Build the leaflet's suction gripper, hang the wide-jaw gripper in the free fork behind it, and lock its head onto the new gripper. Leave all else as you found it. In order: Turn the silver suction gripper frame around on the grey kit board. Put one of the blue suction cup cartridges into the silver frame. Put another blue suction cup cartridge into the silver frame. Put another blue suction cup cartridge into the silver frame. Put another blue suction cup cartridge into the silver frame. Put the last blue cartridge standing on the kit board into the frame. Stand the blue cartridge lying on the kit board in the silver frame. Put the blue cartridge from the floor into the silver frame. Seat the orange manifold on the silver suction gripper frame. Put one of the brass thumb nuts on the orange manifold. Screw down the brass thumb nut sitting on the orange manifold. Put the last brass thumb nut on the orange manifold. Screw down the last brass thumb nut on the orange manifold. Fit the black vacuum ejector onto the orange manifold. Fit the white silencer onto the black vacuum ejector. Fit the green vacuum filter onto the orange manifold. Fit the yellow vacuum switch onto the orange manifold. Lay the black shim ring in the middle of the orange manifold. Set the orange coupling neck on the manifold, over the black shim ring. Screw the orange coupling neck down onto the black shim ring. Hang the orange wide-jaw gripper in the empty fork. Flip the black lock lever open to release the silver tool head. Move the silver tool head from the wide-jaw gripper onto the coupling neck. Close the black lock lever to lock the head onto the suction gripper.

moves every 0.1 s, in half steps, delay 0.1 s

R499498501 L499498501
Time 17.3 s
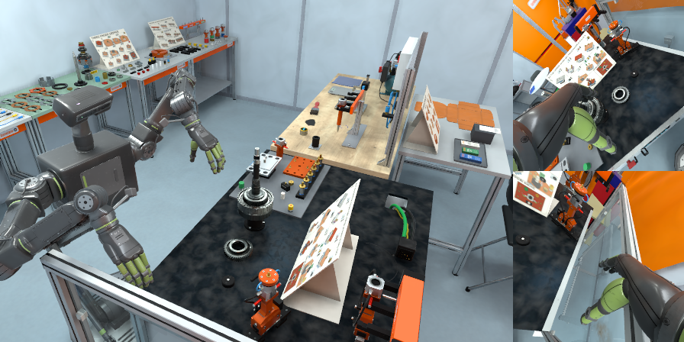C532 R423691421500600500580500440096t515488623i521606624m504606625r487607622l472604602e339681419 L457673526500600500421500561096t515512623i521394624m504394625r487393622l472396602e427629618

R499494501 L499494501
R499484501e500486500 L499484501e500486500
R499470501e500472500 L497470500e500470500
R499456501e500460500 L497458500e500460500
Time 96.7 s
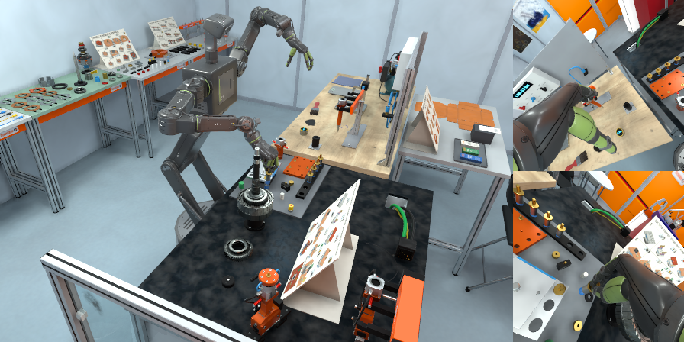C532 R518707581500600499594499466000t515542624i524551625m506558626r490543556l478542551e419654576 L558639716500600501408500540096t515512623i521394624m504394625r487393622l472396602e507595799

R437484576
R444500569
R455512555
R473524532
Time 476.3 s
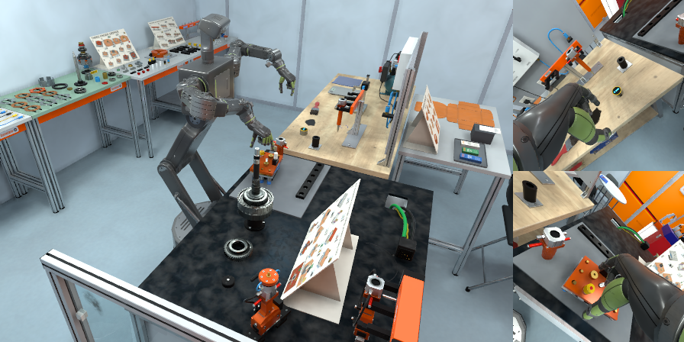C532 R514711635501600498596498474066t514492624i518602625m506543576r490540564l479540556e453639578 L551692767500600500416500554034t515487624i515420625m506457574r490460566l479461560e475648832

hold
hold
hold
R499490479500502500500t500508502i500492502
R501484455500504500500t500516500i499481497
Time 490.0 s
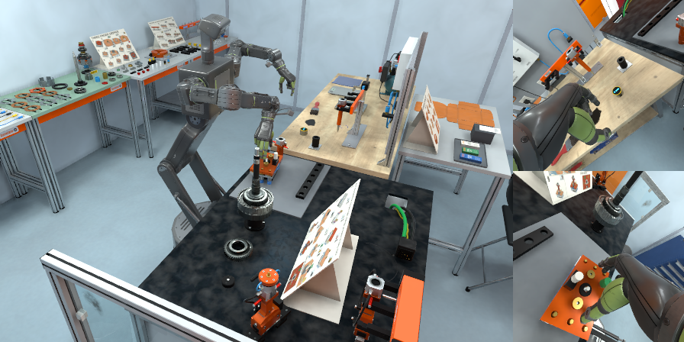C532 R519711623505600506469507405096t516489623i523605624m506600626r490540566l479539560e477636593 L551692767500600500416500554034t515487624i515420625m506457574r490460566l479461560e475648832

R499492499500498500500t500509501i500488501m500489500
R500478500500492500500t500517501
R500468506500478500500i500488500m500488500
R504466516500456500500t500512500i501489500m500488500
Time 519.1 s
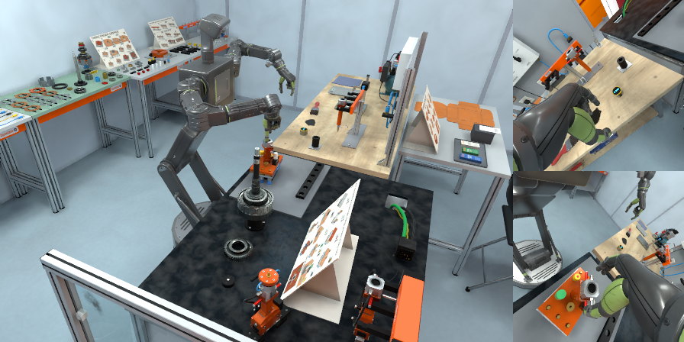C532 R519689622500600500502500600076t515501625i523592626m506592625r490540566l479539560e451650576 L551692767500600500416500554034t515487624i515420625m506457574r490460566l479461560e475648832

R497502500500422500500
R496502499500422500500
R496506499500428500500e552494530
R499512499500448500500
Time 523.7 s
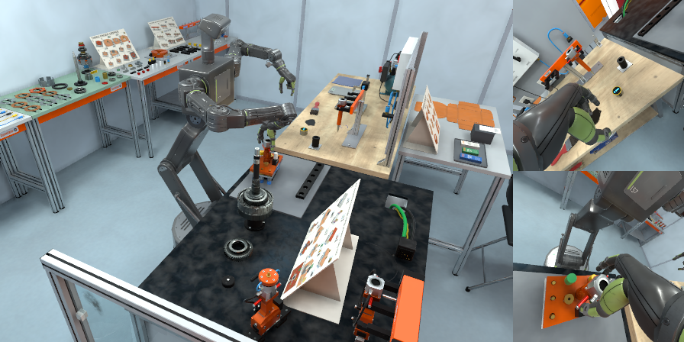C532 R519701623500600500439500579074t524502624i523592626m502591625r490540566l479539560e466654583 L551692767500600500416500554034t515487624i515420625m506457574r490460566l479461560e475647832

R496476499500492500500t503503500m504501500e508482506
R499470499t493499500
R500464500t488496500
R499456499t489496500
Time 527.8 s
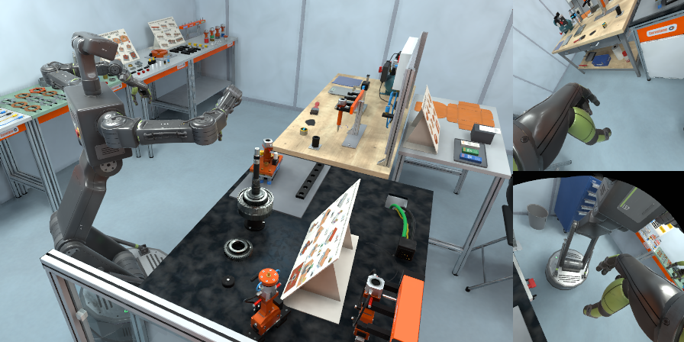C532 R453687606500600500401500487075t515502625i523592626m506592625r490540566l479539560e457647544 L350692712500600500409500459034t515487624i515420625m506457574r490460566l479461560e257648689

B466463544
B469466540
B472470535
B475474531
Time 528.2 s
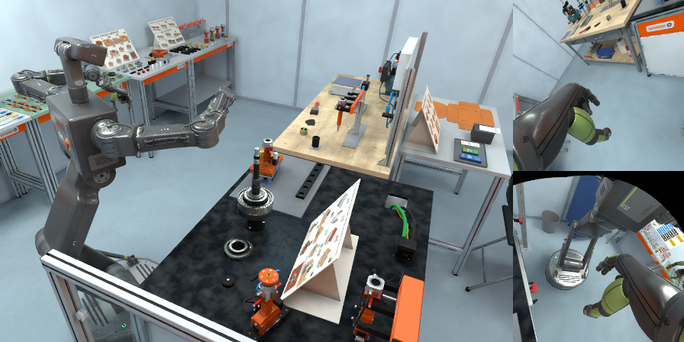C532 R446687600500600500403500474075t515502625i523592626m506592625r490540566l479539560e459647539 L330692691500600500415500447034t515487624i515420625m506457574r490460566l479461560e241648655

B480479526
B484483521
B487487516
B491491512
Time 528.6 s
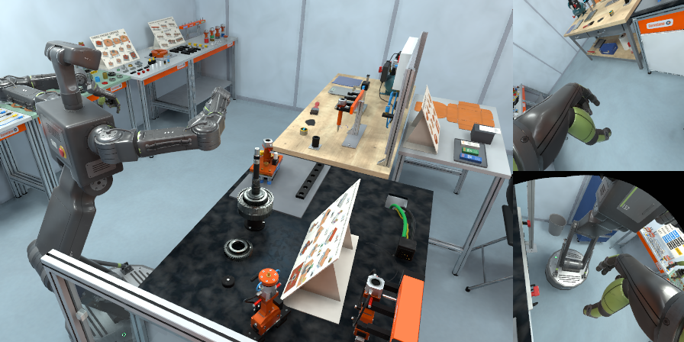C532 R443687596500600500406500467075t515502625i523592626m506592625r490540566l479539560e461647535 L321692678500600500419500441034t515487624i515420625m506457574r490460566l479461560e233648634

B495495506
hold
hold
hold
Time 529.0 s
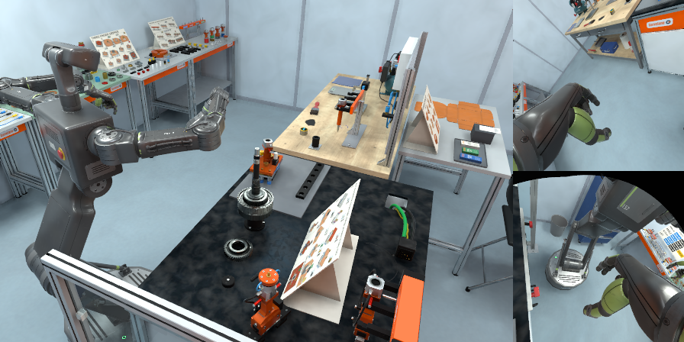C532 R443687595500600500406500465075t515502625i523592626m506592625r490540566l479539560e461647534 L319692676500600500420500440034t515487624i515420625m506457574r490460566l479461560e232648628

hold
hold
hold
R504496482496514496500t500503500i500496500m501496500
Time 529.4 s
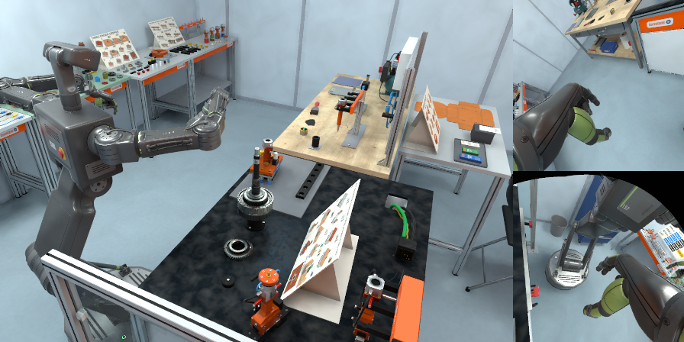C532 R442688595500600500406500466075t515502625i523592626m506592625r490540566l479539560e461647534 L319692676500600500420500440034t515487624i515420625m506457574r490460566l479461560e232648628

R509496466489532489500
R513496448485548481500
R519494434482560479500t500503500m500498500
R522492428479568478500t500511500i500495500m500494499r500501498l500500498e501484418
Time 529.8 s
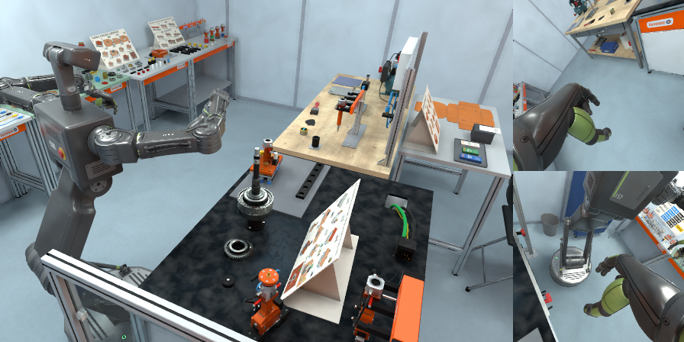C532 R445687587509599490401508491069t515504625i523588626m507588625r490540566l479539560e462646526 L319692676500600500420500440034t515487624i515420625m506457574r490460566l479461560e232648628

R522494428478570480500t500503500i500498500m500498500r500501500l501500500e497486419
R522494428479570481500t500498500i500501500m500502500r500500501l500500501e493492421
R521494430479570481500l500500501e488494422
R524494430480570480500e484498421
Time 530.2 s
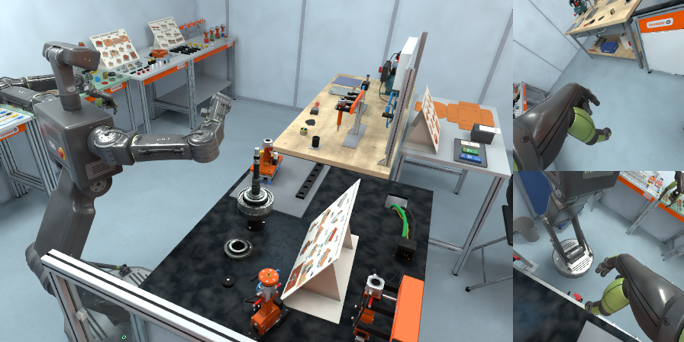C532 R450686571512594469411524539064t515508625i523587626m507587625r490540566l479539560e461644508 L319692676500600500420500440034t515487624i515420625m506457574r490460566l479461560e232648628

R524492430482570481500e480498422
R525492428483570483500
R524494427485572484500
R525494425485572484500
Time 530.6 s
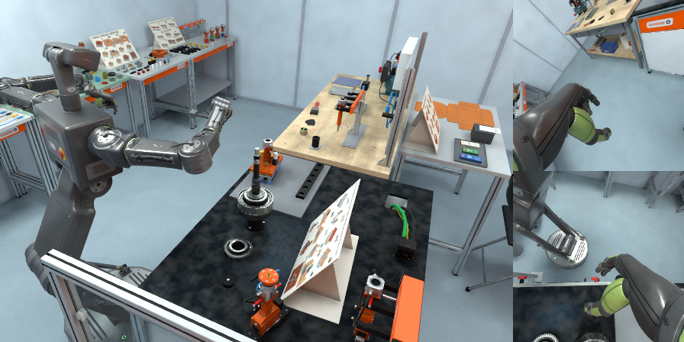C532 R455684555503588452447542574067t515506625i523588626m507588625r490540566l479539560e457644492 L319692676500600500420500440034t515487624i515420625m506457574r490460566l479461560e232648628

R526494427485572484500
R528494425487572484500
R528492425489572483500
R526492424490572484500
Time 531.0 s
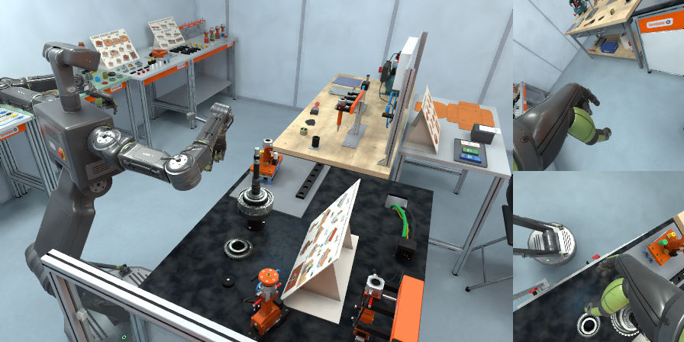C532 R460683541486584447490552585067t515506625i523588626m507588625r490540566l479539560e450648476 L319692676500600500420500440034t515487624i515420625m506457574r490460566l479461560e232648628

R525492423490572484500
R527492421492572483500
R527492421493572482500
R527492421496572482500
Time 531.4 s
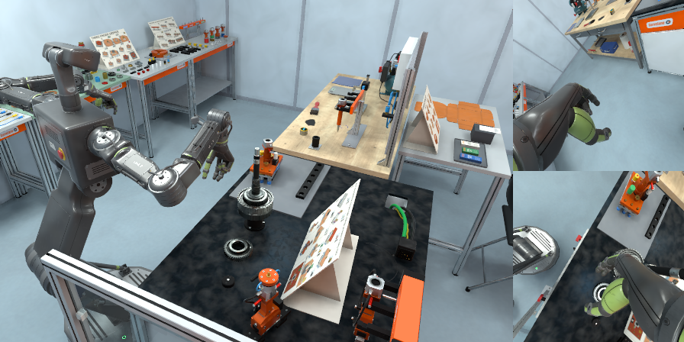C532 R465682522467584457547554570067t515506625i523588626m507588625r490540566l479539560e440654464 L319692676500600500420500440034t515487624i515420625m506457574r490460566l479461560e232648628

R525492420496572482500
R525492417497572480500
R525492417499570479500e444506460
R524492415500570477500e437488458
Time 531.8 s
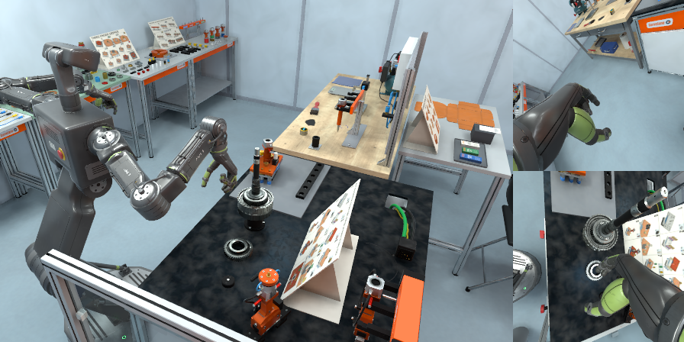C532 R470681505460589477583545532067t515506625i523588626m507588625r490540566l479539560e430659455 L319692675500600500420500440034t515487624i515420625m506457574r490460566l479461560e232648628

R522490417500570475500e430468457
R524490415502570473500e423458458
R522490414503568472500e420458466
R522490414506568469500
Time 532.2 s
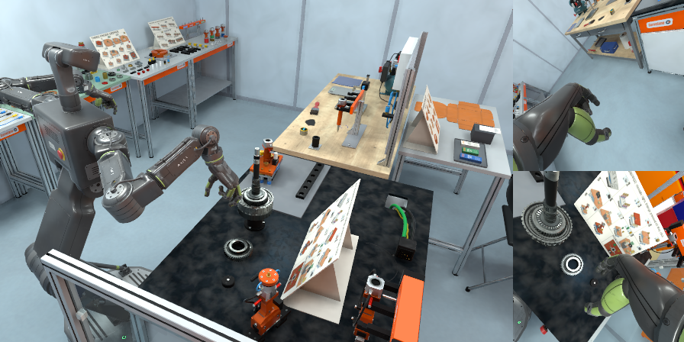C532 R476679487471596497595529484067t515506625i523588626m507588625r490540566l479539560e415654446 L319692675500600500420500440034t515487624i515420625m506457574r490460566l479461560e232648628

R522492414508566468500
R522490414509566463500
R521494413509566463500
R521494413510564462500e455526494
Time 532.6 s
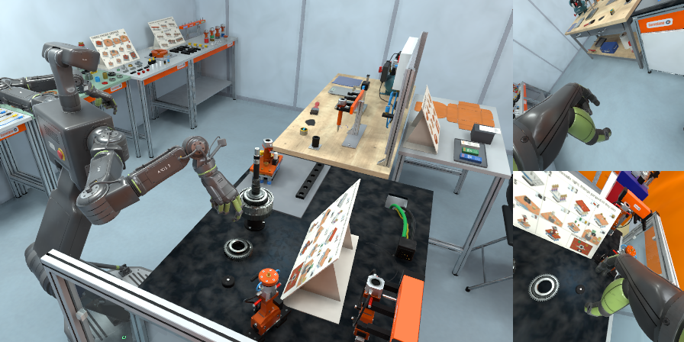C532 R481677468498599512580509441067t515506625i523588626m507588625r490540566l479539560e400652442 L319692675500600500420500440034t515487624i515420625m506457574r490460566l479461560e232648628

R522494411510562459500e465546495
R522494411510560456500e467548498
R522496411512558455500
R524496410513556451500
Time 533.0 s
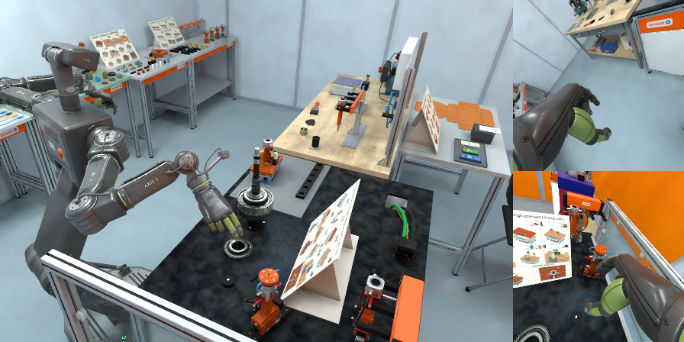C532 R487676448535593514546496411067t515506625i523588626m507588625r490540566l479539560e392660441 L319692675500600500420500440034t515487624i515420625m506457574r490460566l479461560e232648628

R524498407513552448500
R525496406512550446500
R525496411512546446500
R522498428509536455500
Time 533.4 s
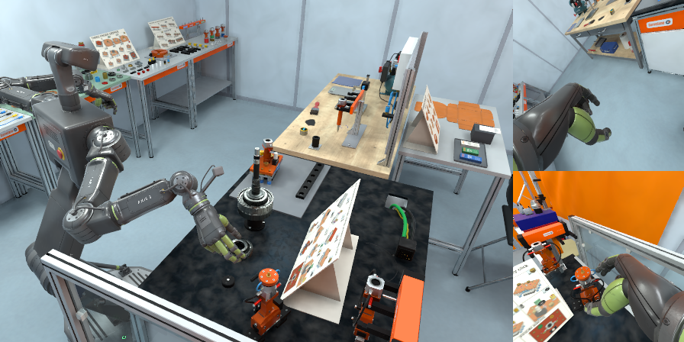C532 R492675430566575504512495401067t515506625i523588626m507588625r490540566l479539560e387669442 L319692675500600500420500440034t515487624i515420625m506457574r490460566l479461560e232647628

R516500451506524469500
R510498476503512483500
hold
hold
